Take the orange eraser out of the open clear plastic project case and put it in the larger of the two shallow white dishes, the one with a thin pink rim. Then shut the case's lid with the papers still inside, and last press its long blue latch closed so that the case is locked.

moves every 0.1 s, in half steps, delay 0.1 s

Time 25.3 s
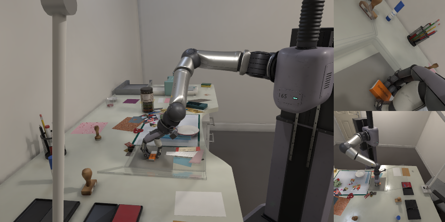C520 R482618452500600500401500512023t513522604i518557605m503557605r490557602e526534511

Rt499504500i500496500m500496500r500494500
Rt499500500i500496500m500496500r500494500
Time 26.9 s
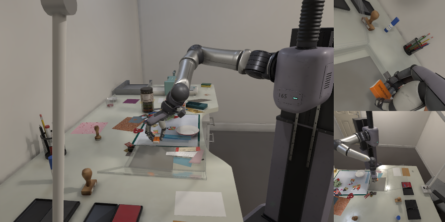C520 R487601460500600500400500493017t513524604i517554605m503553605r489551602e533532527

R570472582500456500500
R571488586500456500500e639618600
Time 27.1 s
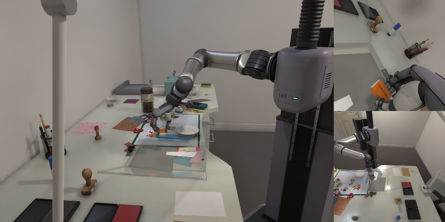C520 R493597467500600500402500480017t513524604i517554605m503553605r489551602e541538539

R573496589500456500500e648604575
R573500592501456502500
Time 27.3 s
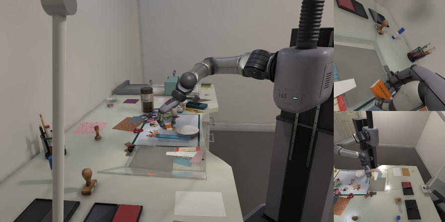C520 R499596474500600499406500467017t513524604i517554605m503553605r489551602e553549548

R573502592503458501500
R571510589502458499500
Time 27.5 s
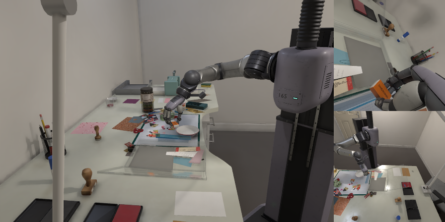C520 R506596483500600499411499454017t513524604i517554605m503553605r489551602e566557554

R568520583502458499500
R557534573500460500500
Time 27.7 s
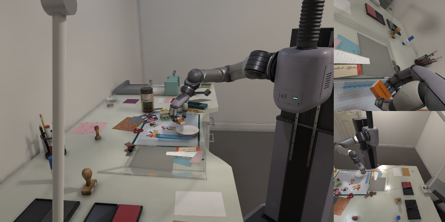C520 R512597490500600500418500443017t513524604i517554605m503553605r489551602e580561557

R548546560500464500500t499514496e585482507
R534550543502472499500e552466510
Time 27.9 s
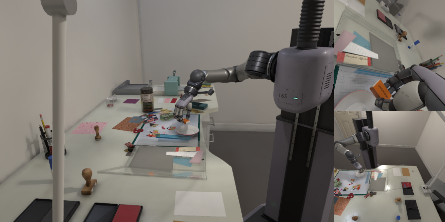C520 R517600497500600499425499434017t513524604i517554605m503553605r489551602e591562558

R521544529502480499500e525458511
R512530514e509468508
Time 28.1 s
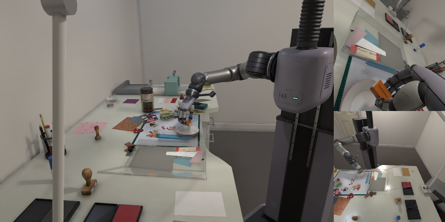C520 R520605501500600500431500428017t513524604i517554605m503553605r489551602e596559559

R506514506
hold
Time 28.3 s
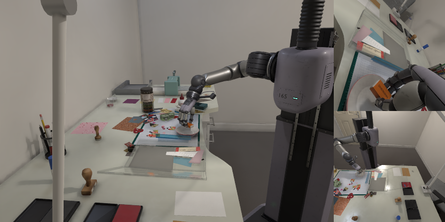C520 R521607502500600500433500426017t513524604i517554605m503553605r489551602e597556559

hold
hold
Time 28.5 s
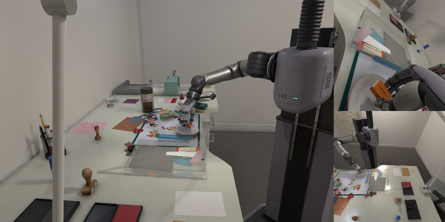C520 R521608502500600500433500426017t513524604i517554605m503553605r489551602e597555559

hold
hold
R498500497
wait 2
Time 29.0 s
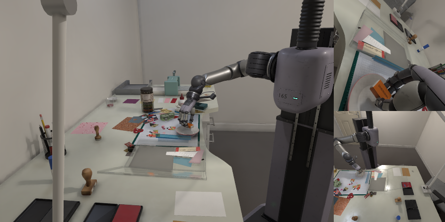C520 R521608502500600500433500426017t513524604i517554605m503553605r489551602e597555560

hold
R501514497
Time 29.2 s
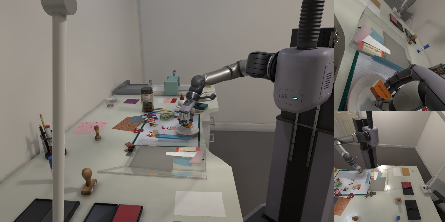C520 R521608502500600500433500426017t513524604i517554605m503553605r489551602e597555560

R502528499
R500538500e492492502
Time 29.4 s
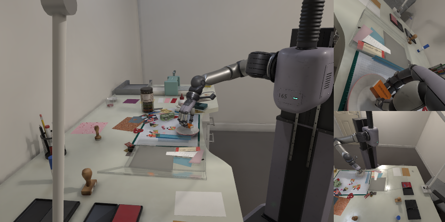C520 R521608502500600500433500426017t513524604i517554605m503553605r489551602e597555560

R500536500e487480505
R500532500t498514496i500492498m500497498e484480504
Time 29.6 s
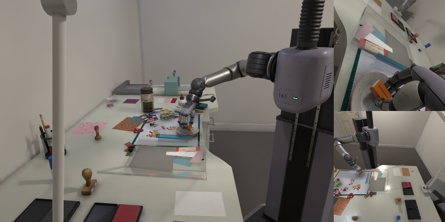C520 R521612502500600500433500426017t513524604i517554605m503553605r489551602e596555560

R502524499e492492502
R501514497
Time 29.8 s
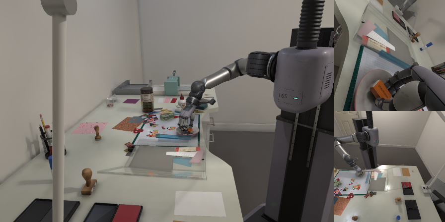C520 R521615502500600500433500426017t513524604i517554605m503553605r489551602e595553560

hold
hold
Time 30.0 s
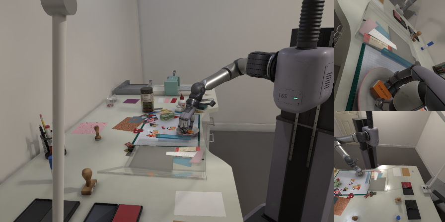C520 R521616503500600500433500426017t512524604i517554605m503553605r489551602e595553560

hold
hold
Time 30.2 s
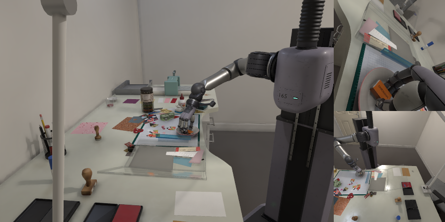C520 R521616502500600500433500426017t512523604i517554605m503553605r489551602e594553560

Rt500513496i500493498
R499498498t500506498i500497499m500499499r500499500
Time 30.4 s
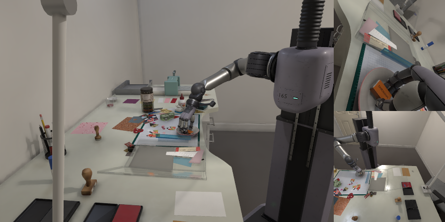C520 R521616502500600500433500426017t512523604i517554605m503553605r489551602e594553560

R499496498t500499500i500501500m500501500r500501500
R499492498t500498500i500502500m500502500r500502500
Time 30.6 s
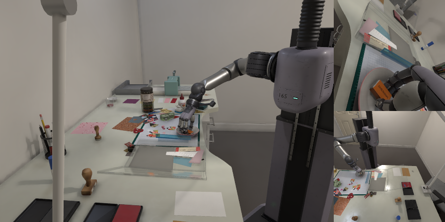C520 R521616502500600500433500426018t512523604i518554605m503553604r489552603e594553560

R498478497502496499500t500497500i500503500m500503500r500503500
R495462491503494498500t500497500i500504500m500504500r500504500
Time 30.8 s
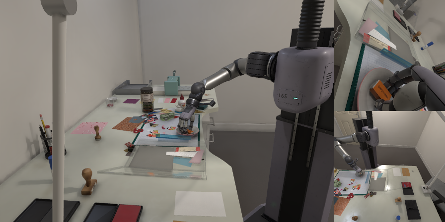C520 R521616502500600500433500426021t512521604i518555605m503555605r489553603e594553560

R490446483506490499500t500492500i500509500m500510500r500510500
R485438474508486498500i500508500m500509501r500510500
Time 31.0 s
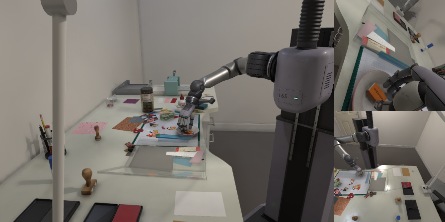C520 R520612502501600501435501424025t512519604i518558605m503557605r489556603e594552560

R481436458512482498500i500506500r500509499
R476438442514478497500
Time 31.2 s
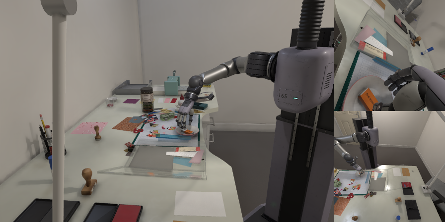C520 R519607500501600504438504421037t512514604i518564605m503564605r489563603e591551560

R474444425518476499500
R472450410519474501500
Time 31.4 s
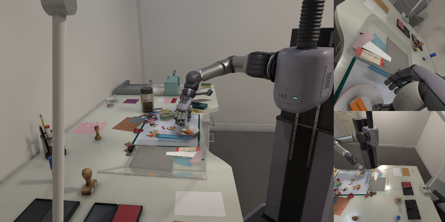C520 R517601495502600509444508418039t512513604i518565605m503565605r489566602e585549560

R478458395522472506500
R482464386523472508500
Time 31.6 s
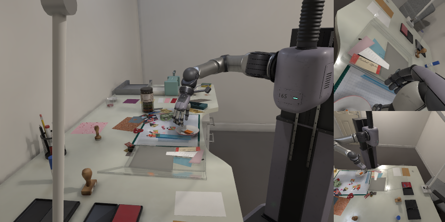C520 R514597487500599515451513414039t512513604i518565605m503565605r489566602e575548558

R492470376523472512500
R499476372523472517500
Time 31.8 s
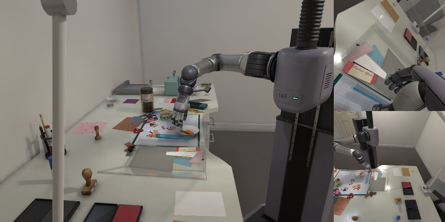C520 R513594477496598522458518411039t512513604i518565605m503565605r489566602e563545554

R509480366523470521500
R519484363524470526500
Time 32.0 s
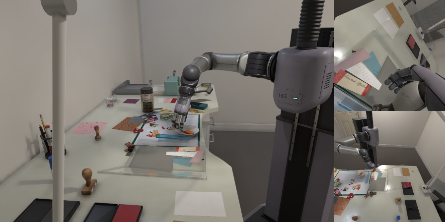C520 R512592466489595528465523409039t512513604i518565605m503565605r489566602e551542547

R525488362523472528500
R532492362522472531500
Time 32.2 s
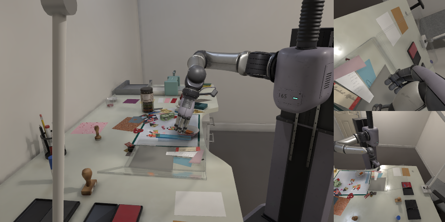C520 R514591454479592534471527408039t512513604i518565605m503565605r489566602e540539537

R538496364522472531500
R541498365520472532500e442474328
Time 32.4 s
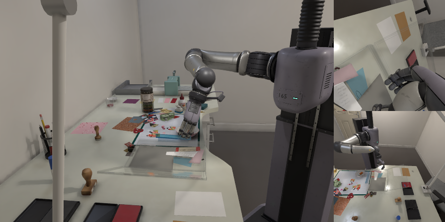C520 R516590442468587538476531408039t512513604i518565605m503565605r489566602e531535525

R543500365519472533500e462480324
R546502366519474533500e482486322
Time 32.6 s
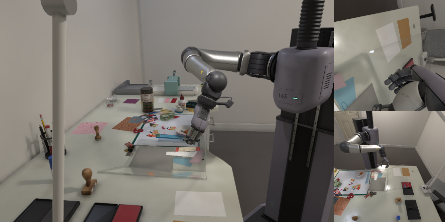C520 R519590431456580540480535409039t512513604i518565605m503565605r489566602e525532510

R547506368520474535500e500488325
R547506372518474536500e519494331
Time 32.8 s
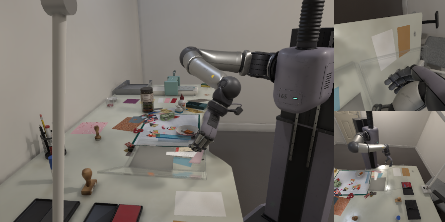C520 R522590419445573541484539409039t512513604i518565605m503565605r489566602e523531494

R543508377518474536500e533498346
R542512382517476534500e543504361
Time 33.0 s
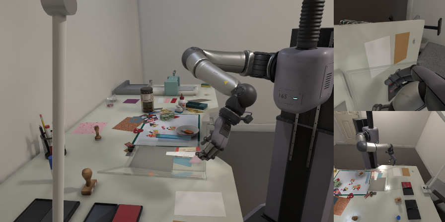C520 R526590408434564540486542410039t512513604i518565605m503565605r489566602e524530478

R538514392516478532500e554508371
R533514399512478530500e555512391
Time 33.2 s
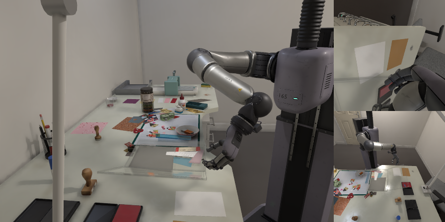C520 R529591397426555539488546412039t512513604i518565605m503565605r489566602e528531465

R523514411511480528500e555514409
R516516422511482524500e552516425
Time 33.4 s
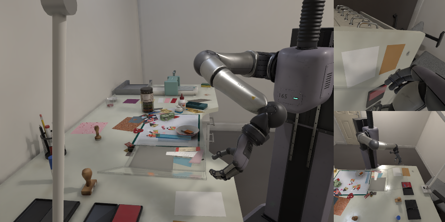C520 R531592388419546536489548413039t512513604i518565605m503565605r489566602e533532455

R510516437509486520500e542520444
R506512450506488515500
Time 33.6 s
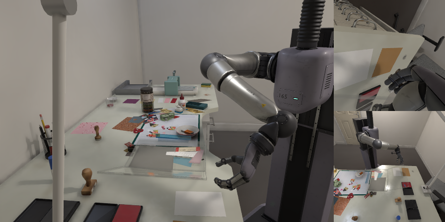C520 R532593382414539533490551414039t512513604i518565605m503565605r489566602e538533448

R504508470503492510500
hold
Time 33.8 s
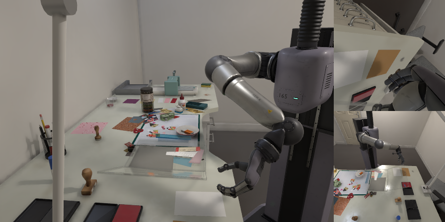C520 R533594377411534531490552415039t512513604i518565605m503565605r489566602e541535443

hold
R500498500
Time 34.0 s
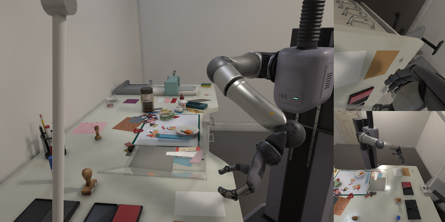C520 R533595376411533530490552415039t512513604i518565605m503565605r489566602e543535442

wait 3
R502498503
hold
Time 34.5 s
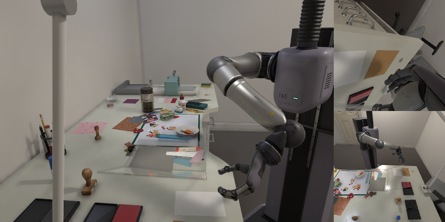C520 R533595376411533530491552415039t512513604i518565605m503565605r489566602e542535442

hold
hold
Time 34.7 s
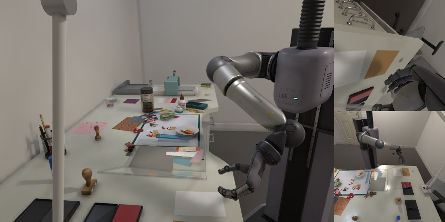C520 R533595377411533530491552415039t512513604i518565605m503565605r489566602e542535442

hold
R474500510
R446502522500502500500
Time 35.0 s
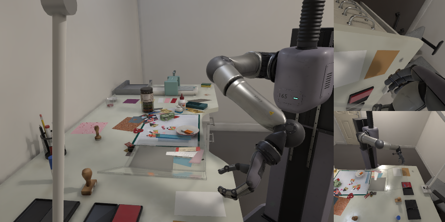C520 R533595377411533530490552415039t512513604i518565605m503565605r489566602e542535442

R426494532496510505500
R432482538490518506500e472490536
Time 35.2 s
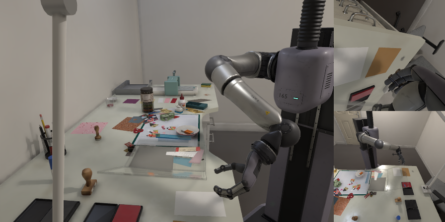C520 R529595378411533531490552415039t512513604i518565605m503565605r489566602e540534444

R455466539483528510500e481488527
R476454539479534512500e487488519
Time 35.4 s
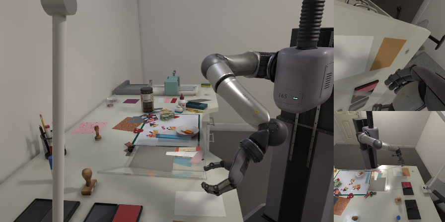C520 R522594381412532534485550414039t512513604i518565605m503565605r489566602e538534447

R492446539478540510500
R497446543478542506500
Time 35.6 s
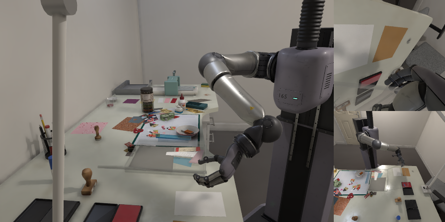C520 R519590385414532540476544413039t512513604i518565605m503565605r489566602e537532449

R499446547478544498500r500499501e495466516
R499448551480542493500e494460522
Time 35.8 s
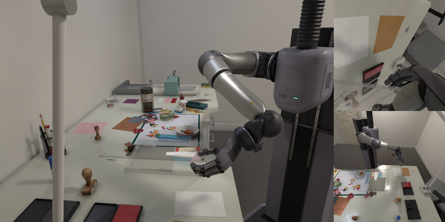C520 R519586389419533549464537414039t512513604i518565605m503565605r489566602e536531451

R499450556480542486500r501499501e493448532
R499454560484540479500e494440538
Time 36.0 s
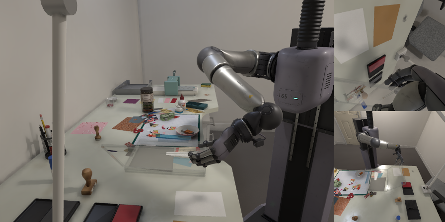C520 R519581394427538556453532418040t512513604i518565605m503565605r489566602e536527452

R501456564484536472500e491440549
R502460565488532466500r500500499
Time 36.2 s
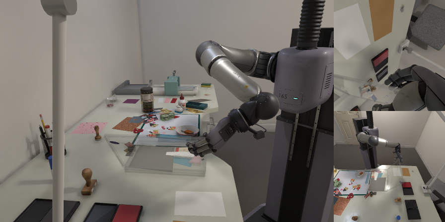C520 R519577399436545562445531422040t512513604i518565605m503565605r490566603e535522456

R503464567487526461500
R504470571488520459500
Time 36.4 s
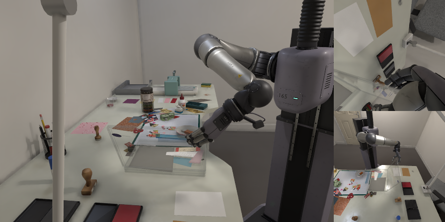C520 R519574405448554566441533426040t512513604i518565605m503565605r490566603e533518461

R506476575484512459500
R508480576479508459500
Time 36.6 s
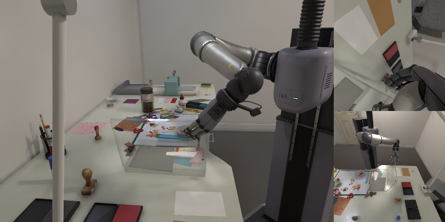C520 R520572411459562567441538429040t512513604i518565605m503565605r490566602e531516468

R508488576475502459500e475518627
R508494576473496460500e482530632
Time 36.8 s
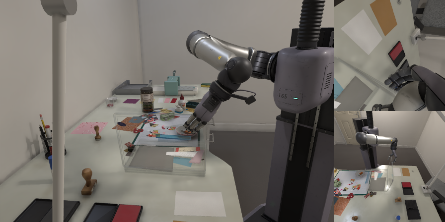C520 R520570418470571564444541428040t512513604i518565605m503565605r490566602e528516478

R508500576470492464500e493538637
R508506576470490467500
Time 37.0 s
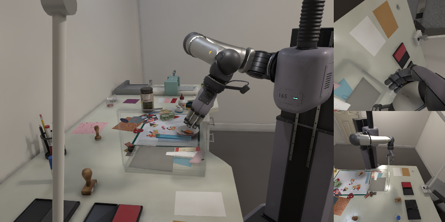C520 R521570424478579557450541424040t512513604i518565605m503565605r490566602e526518490

R510512575466486469500
R510518575464484472500
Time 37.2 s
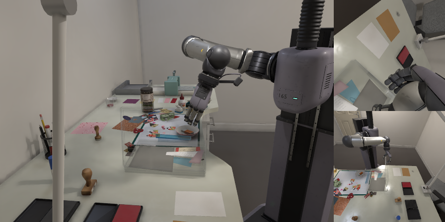C520 R522571431485586549456539419040t512513604i518565605m503565605r490566602e526522502

R513528575462482478500
R513536575460482481500
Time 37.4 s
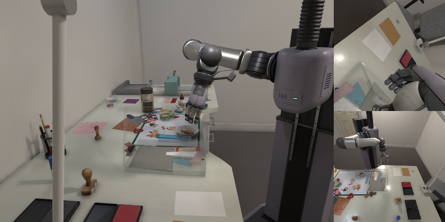C520 R523573437491592539464533413040t512513604i518565605m503565605r490566602e528526515

R514544574458482487500
R513550571457482490500
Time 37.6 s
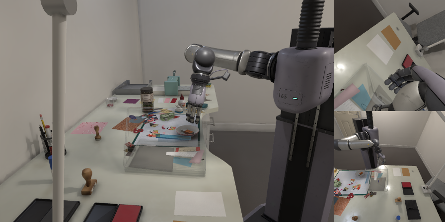C520 R524576444495596527471524408040t512513604i518565605m503565605r490566602e534532528

R515556567456484495500
R512560562455486498500
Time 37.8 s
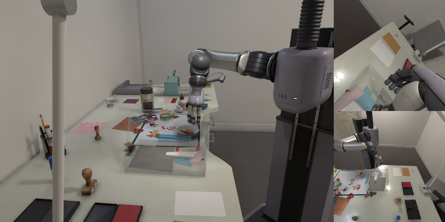C520 R525580450498599514477513404040t512513604i518565605m503565605r490566602e542538539

R512566558453490501500
R510572554453492506500
